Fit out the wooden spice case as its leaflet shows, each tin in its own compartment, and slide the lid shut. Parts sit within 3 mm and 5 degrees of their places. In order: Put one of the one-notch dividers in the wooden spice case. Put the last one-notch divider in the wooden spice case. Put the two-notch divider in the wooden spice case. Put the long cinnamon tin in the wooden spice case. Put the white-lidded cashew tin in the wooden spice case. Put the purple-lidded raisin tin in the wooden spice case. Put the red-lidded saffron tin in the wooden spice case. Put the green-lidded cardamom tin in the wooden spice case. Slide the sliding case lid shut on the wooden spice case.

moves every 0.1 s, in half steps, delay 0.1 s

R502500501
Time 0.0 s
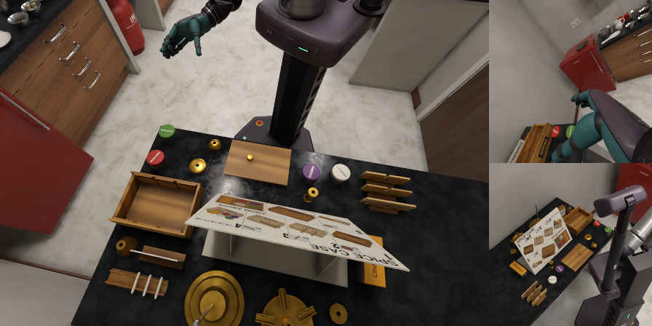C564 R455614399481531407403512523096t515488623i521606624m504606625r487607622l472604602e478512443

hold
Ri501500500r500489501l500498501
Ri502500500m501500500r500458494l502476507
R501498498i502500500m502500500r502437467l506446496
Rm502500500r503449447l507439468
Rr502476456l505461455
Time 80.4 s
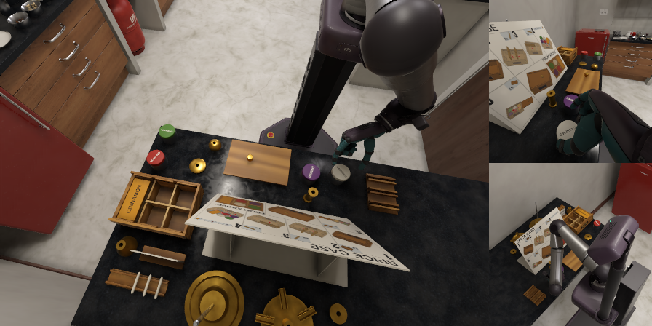C564 R582652322488581443402499519044t515506624i515587625m506543574r490540566l479539559e558553323

R499506502
R501514503
R501528503
R501540503499500502500e506540492
R499546502
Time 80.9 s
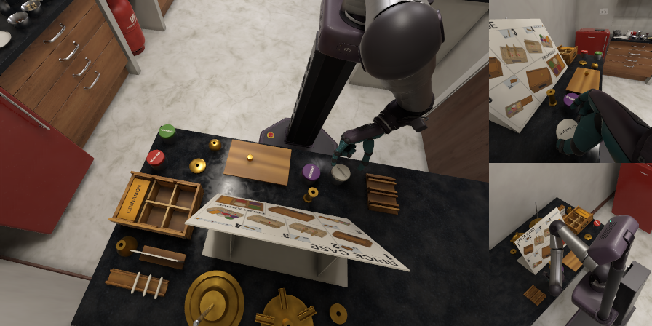C564 R582655322488581443402498519044t515506624i515587625m506543574r490540566l479539559e559557322

R499546502
R499538502
R501528503
hold
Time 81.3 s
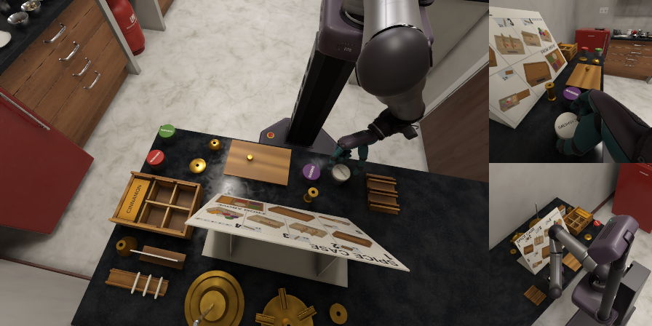C564 R582663321487581442402498519044t515506624i515587625m506543574r490540566l479539559e561563321

hold
hold
hold
Rt500506500i500495500
hold
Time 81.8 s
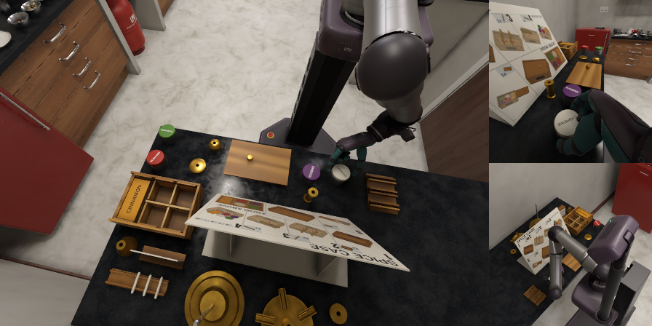C564 R582664322487581443402498519043t515507624i515586625m506543574r490540566l478539559e561564321

Ri500495500
R499500502t500504500i500495500
Rt500503500i500495500
Rt500499500i500499500
Rt501504500i501495500
Rt501509499i501491499m500500497r500500497l500500498
Rt501512499i501489499l501500497
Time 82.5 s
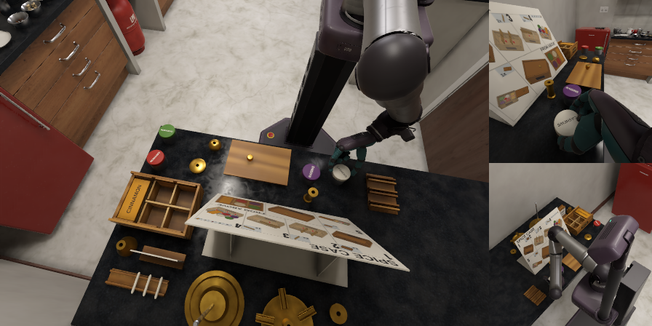C564 R582664322487581443402498519035t515512624i515581625m506543573r490541565l478539559e561564321

Ri501489499m500500497r500500497
R499492502t500512499i501487499m500500497r500500497l501501498
R499480502m500500497l501500498
R497460501m500500497r500500497l500500498
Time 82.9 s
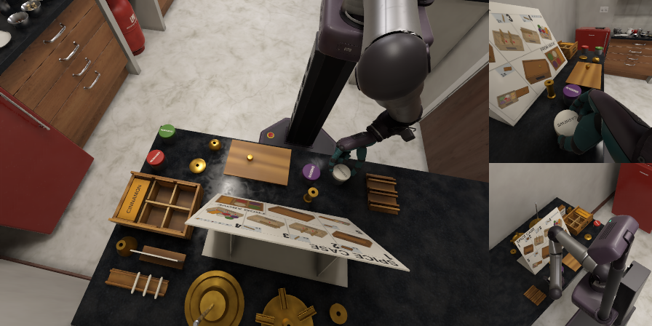C564 R582663322487581443402498519034t515512624i515580625m506543569r490540561l479540556e561563321

R496440503t501513499m500500497r500500497l500500498
R498418504
R498402504m500500497r500501497l500501498
R499396502e495390522
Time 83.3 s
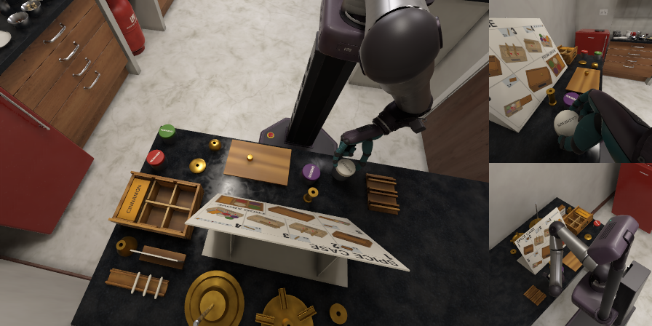C564 R582650322487581443402498519034t514513624i515580626m506543566r490541558l479540553e558552323

R497402501e499390527
R499420502m500501498r500501499l500501499e502410526
R499442502
R499462502
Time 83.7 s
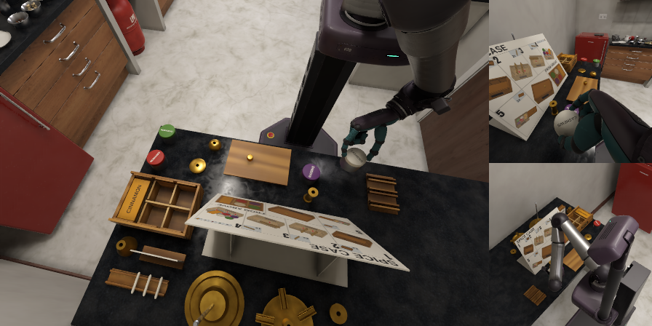C564 R582635322487581443402498519034t514513624i515580626m506544563r490542557l478542552e558535328

Rm500501499r499501499l500500499
hold
hold
hold
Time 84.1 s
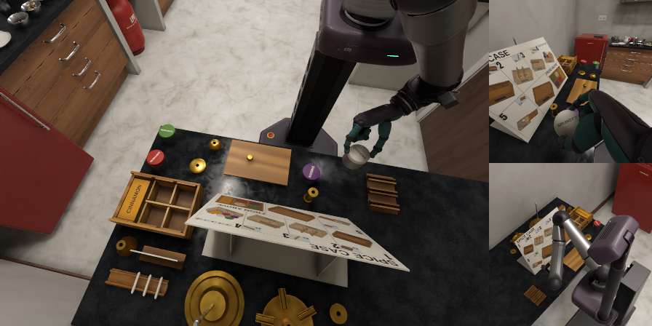C564 R582633322487581443402498519035t514513624i515580626m506545562r490543556l478542551e557533329

B500496500
B500490500
B500482500
B500475500
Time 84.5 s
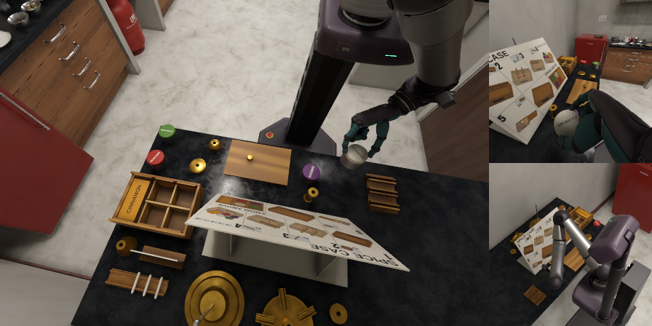C564 R579633322487581443402498519035t514513624i515580626m506545562r490543556l478542551e553533329

B500468500
B500462500
B500456501
B500450501
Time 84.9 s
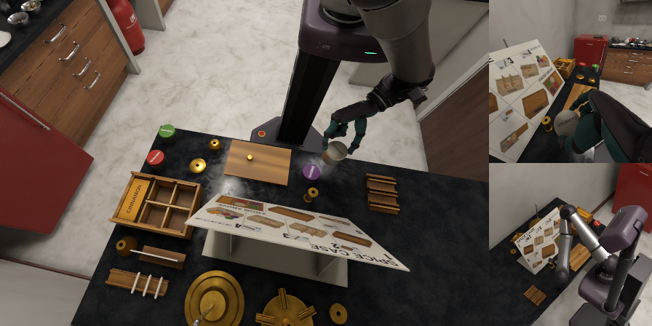C564 R563633326487581443402498519035t514513624i515580626m506545562r490543556l478542551e538533333

B500445500
B500441500
B500437500
Rt503513499 B500433501
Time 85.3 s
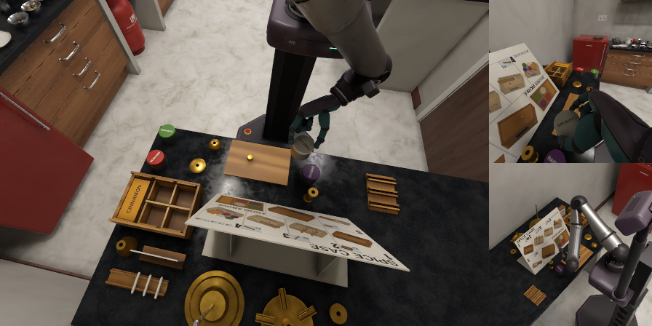C564 R538633331487581443402498519035t514513624i515580626m506545562r490543556l478542551e513533338

B500431501
B500429500
B500428500
Rt500512499 B500427501
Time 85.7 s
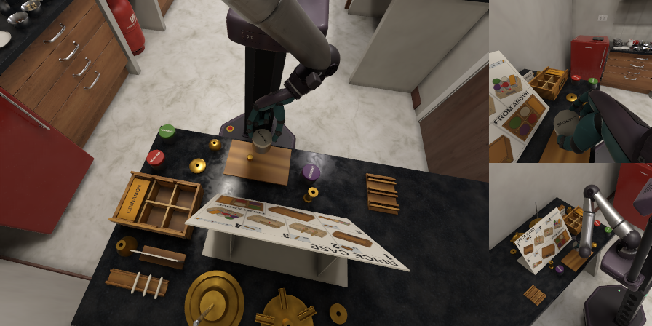C564 R508633337487581442402498519035t516513624i515580626m506545562r490543556l478542551e483533344

B500427501
B500429500
B500431500
B500433500
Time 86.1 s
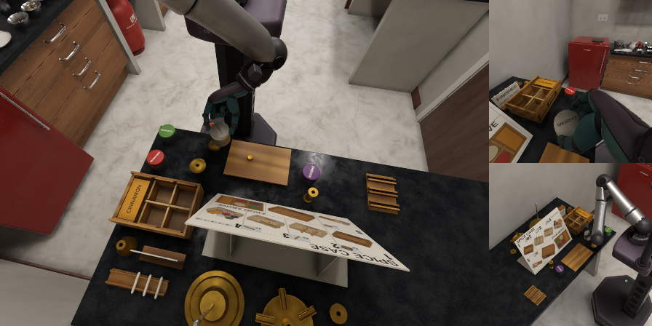C564 R478633343487581442402498518035t516513624i515580626m506545562r490543556l478542551e453533350

B500436501
B500440501
B500444500
B500449500
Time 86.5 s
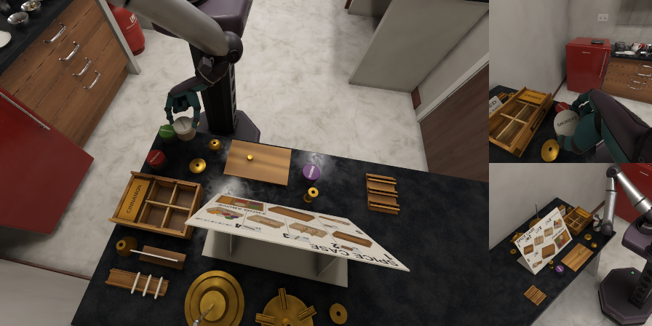C564 R452633348488581442402498518035t516513624i515580626m506545562r490543556l478542551e427533355

B500455500
B500461500
B500467500
B500474501
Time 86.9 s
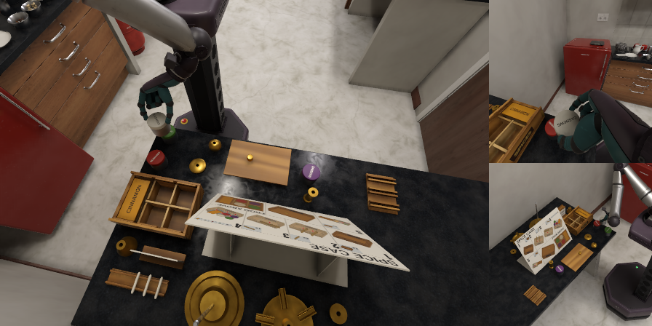C564 R435633351488581442402498518035t516513624i515580626m506545562r490543556l478542551e410533358

B500481501
B500488500
hold
hold
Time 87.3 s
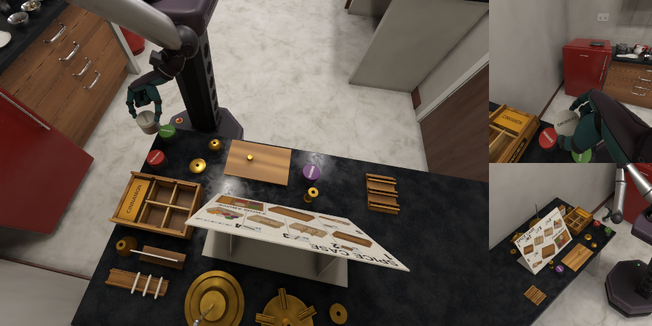C564 R429633353488581442402498518035t516513624i515580626m506545562r490543556l478542551e405533359

hold
R500500482500494500500
R502502458500486500500
R504504425500474500500
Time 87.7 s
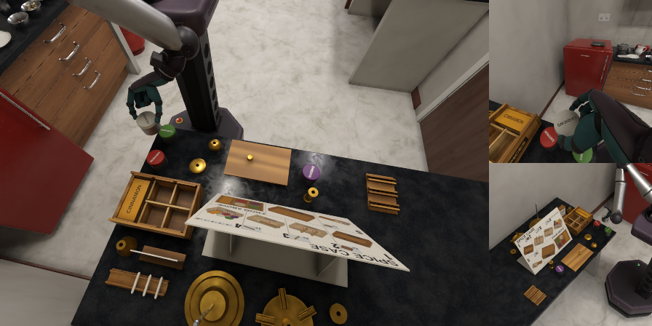C564 R430633349489581442401498515035t515513624i515580626m506545562r490543556l478542551e404532360

R507508402500466500500t500513499
R509508385500460500500
R508510378500458500500e476486515
R509508376498456499500
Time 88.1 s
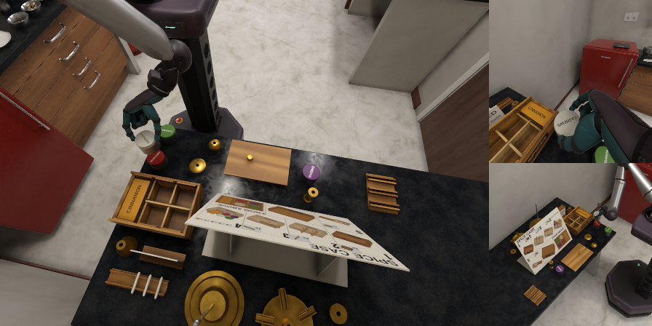C564 R432635330503581442400498493035t515513625i515580626m506545562r490543556l478542551e403528362

R508510378498456499500
R508512378500456500500
R508514378500458500500
R508516378501458498500
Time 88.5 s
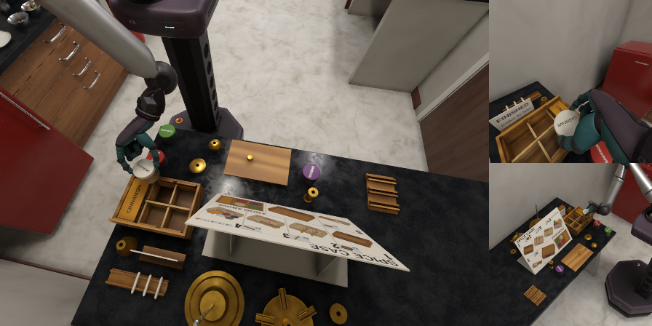C564 R434638307518581444406498467035t515513625i515580626m506545562r490543556l478542551e400528363

R508518382501460498500
R506520404498466499500e486530493
R505520430498474499500
R504514463
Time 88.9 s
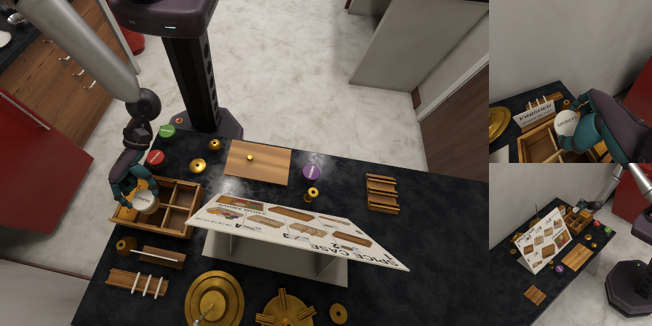C564 R436642289529581450415498448035t515513625i515580626m506545562r490543556l478542551e398533362

R501504485
R501500498500498500500
R499498502
hold
R499500502
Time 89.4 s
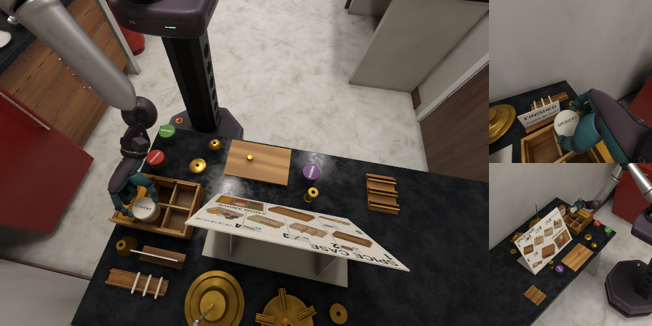C564 R436642287531581450416498445035t515513625i515580626m506545562r490543556l478542551e398534362

R496508503
R494518503498500499500
R493532501
R495544502
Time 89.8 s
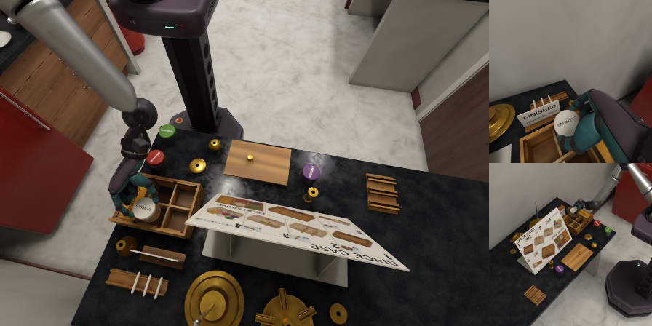C564 R436645287531581450417498445035t515513625i515580626m506545562r490543556l478542551e397536361

R499554502
R501556503
R499552502
R499546502
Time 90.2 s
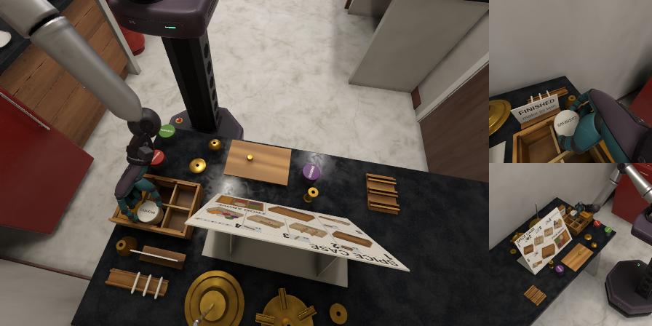C564 R435654287531581450416498445035t515513625i515580626m506545562r490543556l478542551e398545358

R499536502
R501526503
R499516502
R499512502
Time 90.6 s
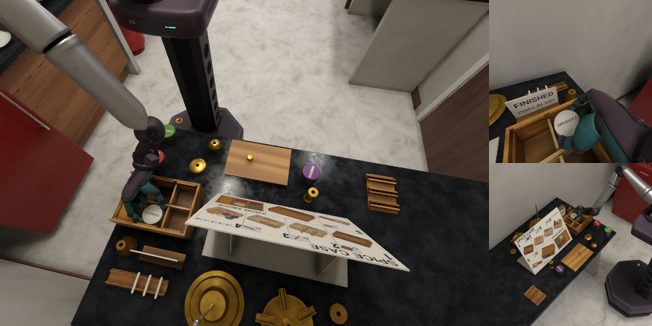C564 R435661287531581450416498445035t515512625i515580626m506545562r490543556l478542551e398550357

hold
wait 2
Rt501509499i501491499
Rt500503500i500497500
Rt500499500i500501500
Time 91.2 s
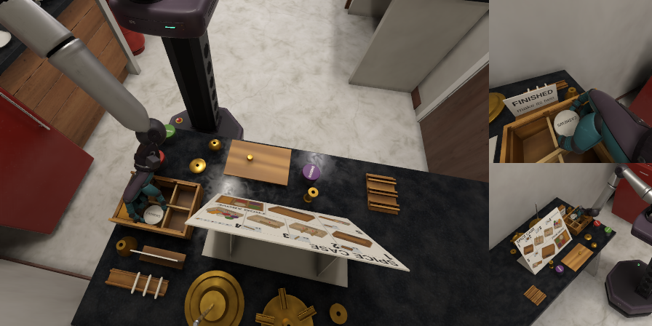C564 R435662287531581450416498445035t515512625i515580625m506545562r490543556l478542551e398550357

R499498502t500499500i500502500
R498496504
R496492507
R493486510
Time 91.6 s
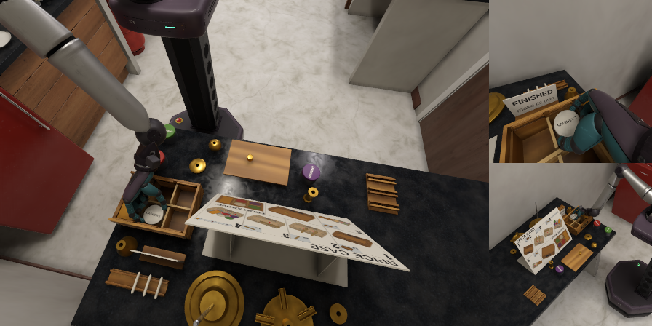C564 R435662287531581450416498445037t515511625i515581625m506545562r490543556l478542551e398550357

R490476515e483482511
R489466521
R492456516t500501500m500499505r500498503l500499501
R495452509m500499506r500498506l501498505
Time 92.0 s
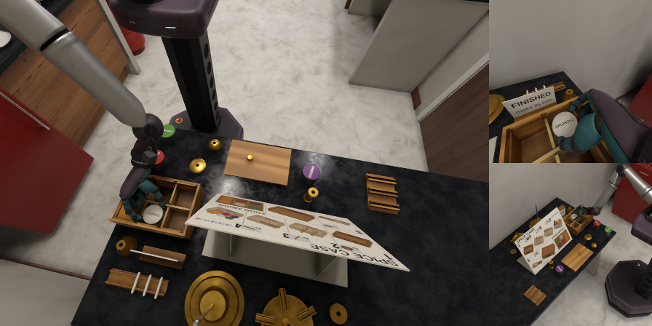C564 R434657289531581450416498445037t515511625i515582625m506545562r490543556l478542551e395545359

R498464504m500500506r500498506l501499504
Rm500500506r500500503l501499503
Rm500500505r500500502l501498503
Rm500499504r500500502
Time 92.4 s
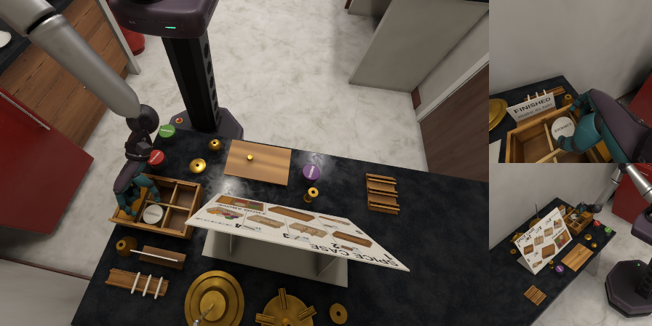C564 R433652290531581450416498445036t515512625i515582625m506544571r490540562l479540555e395541360

Rm500499503
R503498504t500494500i500506500r500500502l500500501
R519488508500498500500m500500501r500500502l500501501
R543478514500496500500r500500502
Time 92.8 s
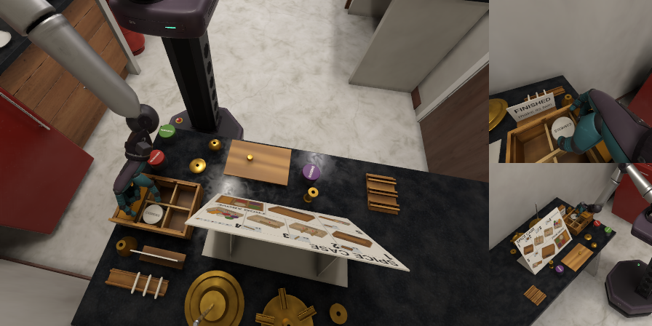C564 R434652290532581450417498445042t515508625i515586626m506543574r490540565l479538558e396541360

R575466521500492500500l500501501
R599460527500488500500
R615456531500484500500l500500501e551474489
R621456532500484500500e551478489
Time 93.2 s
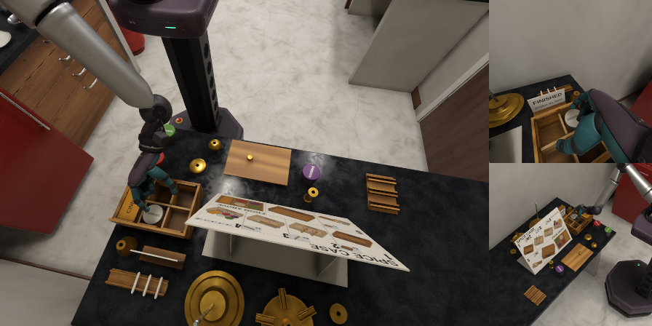C564 R450645294535581452420498439045t515505624i515587625m506543574r490540566l478539559e403536358

R623454533500484500500
R623456533500484500500
R621458532500484500500
R623468533500484500500
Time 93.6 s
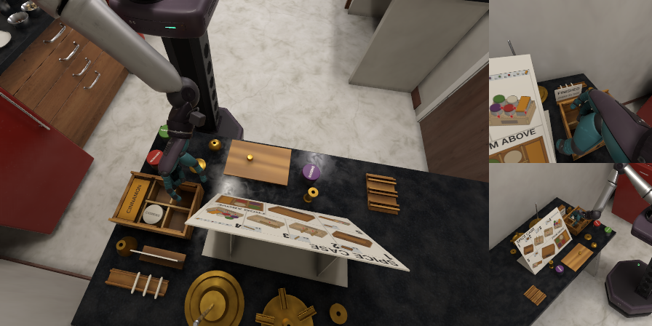C564 R472638300539581456427498432045t515505624i515587625m506543574r490540566l478539559e414533357

R624484534500484500500e569510485
R626502535498484499500
R626516535500484500500
R624524534500484500500
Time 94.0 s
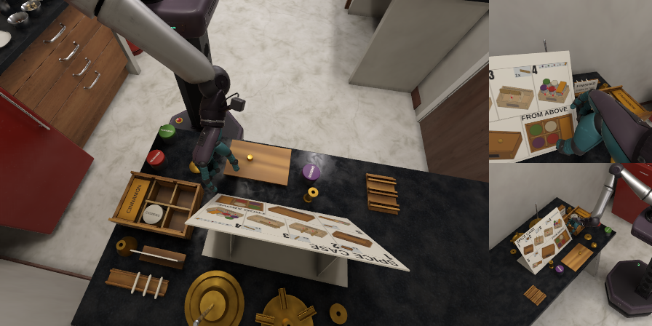C564 R495637306543581460434498425045t515505624i515587625m506543574r490540566l478539559e427536354

R624524534500484500500
R624526534501484498500
R626526535499484497500e588548497
R624526534498484499500e588552501
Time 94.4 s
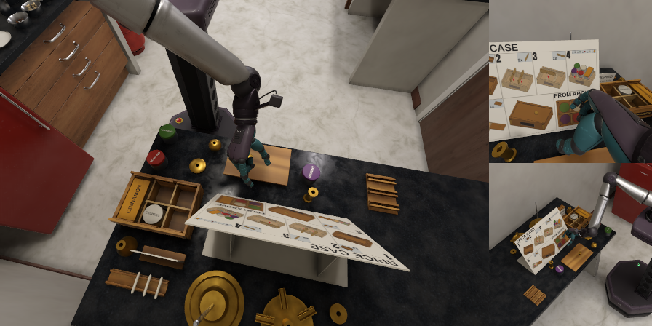C564 R518642311547581465441499419045t515505624i515587625m506543574r490540566l478539559e443543352

R624524534498484499500e585548506
R624524534500484500500e588548513
R624526534500484500500e585546518
R620526534500484500500e585550523
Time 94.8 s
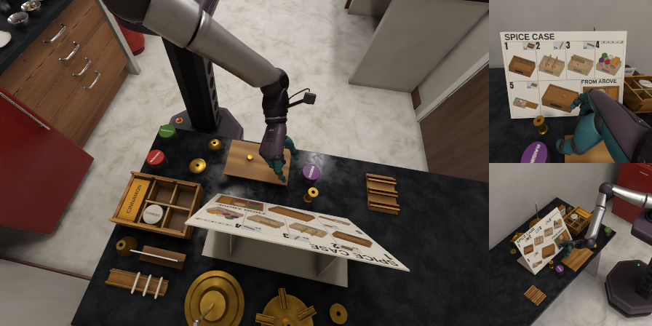C564 R541647317550581469450498414045t515505624i515587625m506543574r490540566l478539559e459552354

R600524528500486500500
R572522522500490500500
R538514513
hold
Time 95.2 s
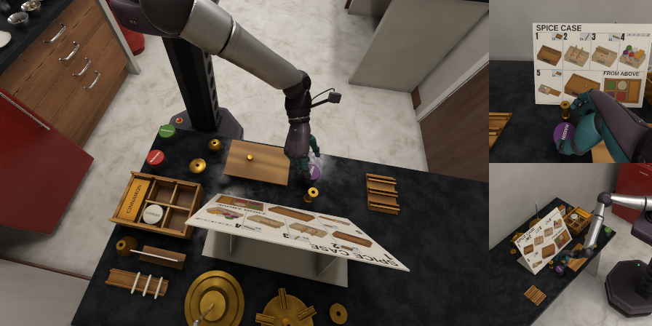C564 R556651321552581473456498410045t515505624i515587625m506543574r490540566l478539559e470558357

R503500504
R499498502
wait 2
R499504502
R499512502499500497500
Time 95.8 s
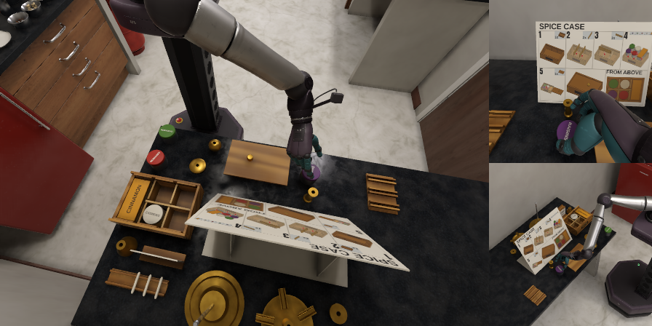C564 R557652321552581473456498410045t515505624i515587625m506543574r490540566l478539559e470559357

R498526504
R498538504
R498546504
R498546504
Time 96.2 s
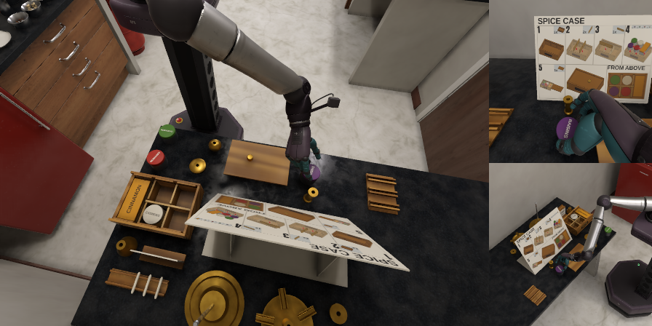C564 R557658321553581473456499410045t515505624i515587625m506543574r490540566l478539559e471563358

R498536504
R499524502
R499512502
hold
